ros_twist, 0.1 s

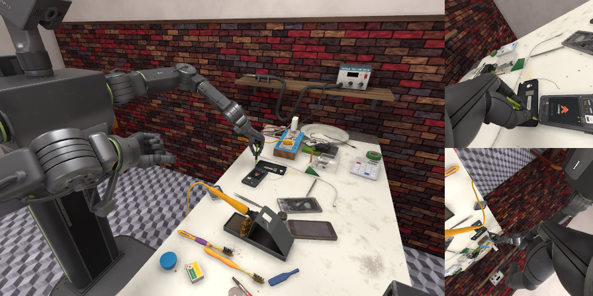R 485 -5 317, 60 76 -24, -79 54 -29, 16, tips 14 20 91, 14 59 92, 5 37 62, -8 34 56, -18 33 50. L 515 485 82, 10 -8 -99, -87 -50 -4, 0, tips 15 -29 104, 14 -46 106, 5 -38 53, -8 -34 48, -17 -32 45. Camera 762 -318 558, -40 78 -48, 89 46 0

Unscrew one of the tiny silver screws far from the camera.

right_twist: {linear: {x: 0.003, y: -0.001, z: -0.002}, angular: {x: 0.00, y: 0.00, z: 0.00}}
right_gripper: {position: 0.015}
right_thumb: {thumb_x: 0.000, thumb_y: 0.000, thumb_z: 0.000}
right_index: {index_x: 0.000, index_y: 0.000, index_z: 0.000}
right_middle: {middle_x: 0.000, middle_y: 0.000, middle_z: 0.000}
right_ring: {ring_x: 0.000, ring_y: 0.000, ring_z: 0.000}
right_little: {little_x: 0.000, little_y: 0.000, little_z: 0.000}
left_twist: {linear: {x: 0.010, y: 0.003, z: -0.003}, angular: {x: 0.04, y: 0.00, z: -1.24}}
left_gripper: {position: 0.000}
left_thumb: {thumb_x: 0.000, thumb_y: 0.000, thumb_z: 0.000}
left_index: {index_x: 0.000, index_y: 0.000, index_z: 0.000}
left_middle: {middle_x: 0.000, middle_y: 0.000, middle_z: 0.000}
left_ring: {ring_x: 0.000, ring_y: 0.000, ring_z: 0.000}
left_little: {little_x: 0.000, little_y: 0.000, little_z: 0.000}
